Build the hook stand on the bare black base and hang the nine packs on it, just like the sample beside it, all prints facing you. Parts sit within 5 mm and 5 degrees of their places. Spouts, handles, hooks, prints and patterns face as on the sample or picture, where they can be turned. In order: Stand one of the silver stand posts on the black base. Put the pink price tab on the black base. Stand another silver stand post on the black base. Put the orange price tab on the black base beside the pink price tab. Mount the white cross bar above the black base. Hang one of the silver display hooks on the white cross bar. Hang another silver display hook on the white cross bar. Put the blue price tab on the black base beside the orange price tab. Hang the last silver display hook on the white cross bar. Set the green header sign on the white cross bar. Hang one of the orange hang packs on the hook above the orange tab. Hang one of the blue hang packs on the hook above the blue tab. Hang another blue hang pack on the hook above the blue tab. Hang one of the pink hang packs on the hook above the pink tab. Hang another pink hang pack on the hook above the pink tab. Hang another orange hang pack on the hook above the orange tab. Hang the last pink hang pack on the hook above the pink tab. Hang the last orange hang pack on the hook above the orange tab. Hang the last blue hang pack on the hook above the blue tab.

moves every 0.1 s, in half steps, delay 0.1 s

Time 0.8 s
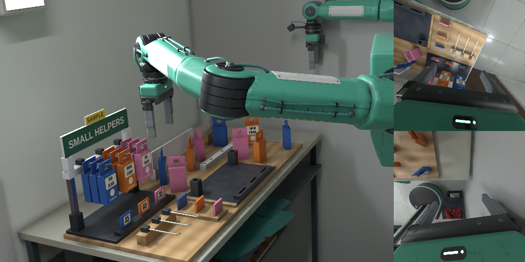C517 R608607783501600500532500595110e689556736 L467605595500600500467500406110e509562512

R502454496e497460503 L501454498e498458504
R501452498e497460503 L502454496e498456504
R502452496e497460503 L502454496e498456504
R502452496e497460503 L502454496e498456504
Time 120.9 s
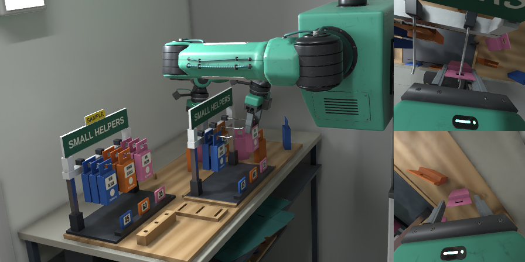C517 R488657731487599493448499585072e586590750 L533639686479597511548500588055e484563613

R498514495 L451496523
L456498520
L467500516
L476502509
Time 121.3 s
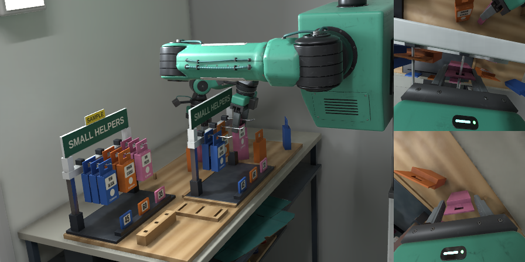C517 R487660730487599493448499585072e586591750 L523639692479597511548500588055e483563611

L489502504
hold
hold
hold
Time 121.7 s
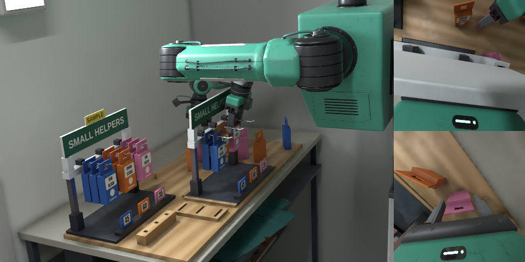C517 R487660730487599493448499585072e586591750 L520640693479597511548500588055e483563611

hold
hold
L502500496
L503500497
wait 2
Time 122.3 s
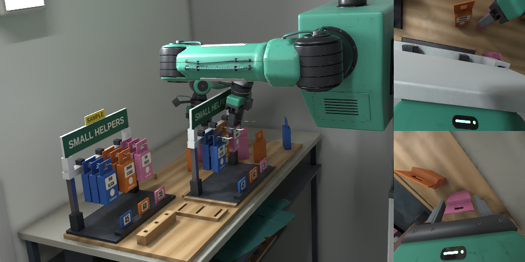C517 R487660730487599493448499585072e586591750 L521640693479597512548500588055e483563611

R502498496
R502498496500500500482 L502498496500500500517
hold
hold
R502498496500500500497
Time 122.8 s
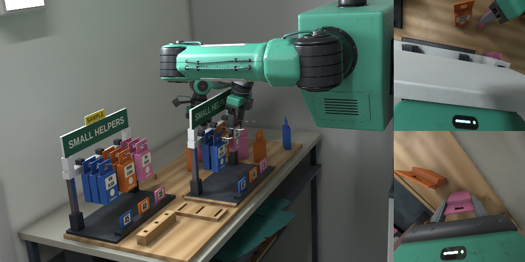C517 R487660730487599493448499585056e586591750 L521640693479597511548500588072e483564611

hold
hold
R501494498500500500496 L501496498
R501478498500504500508 L504482495
R503458497502508501500 L508468492
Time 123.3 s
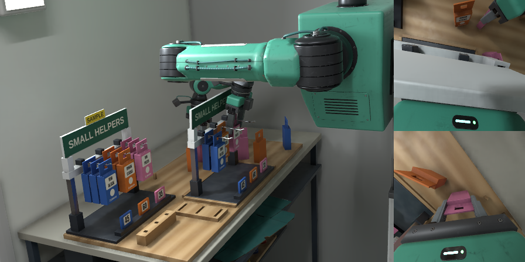C517 R487660730487599493448499585055e586590750 L521640693479597511548500588072e483563611

R513436495502512501500 L510454491
R523418492501518498500e505486509 L513446490500498500500e498468499
R538410492499524497500e526462520 L512434488501496498500e501462494
R554412491499526497500 L510426482500494496500
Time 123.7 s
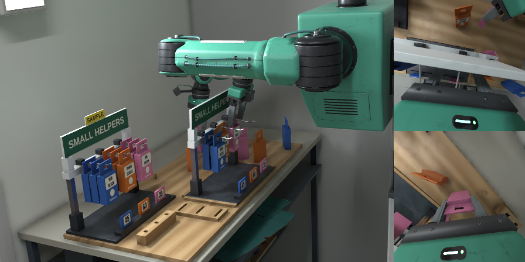C517 R490645729487599495458499591055e591584754 L523629692479597511547500588072e482556610

R569418491501526498500 L502418475499490493500
R578428486501526498500 L492416468499488493500
R587438481500526500500 L473424460499488493500
R591446476498526499500 L460434452499490493500
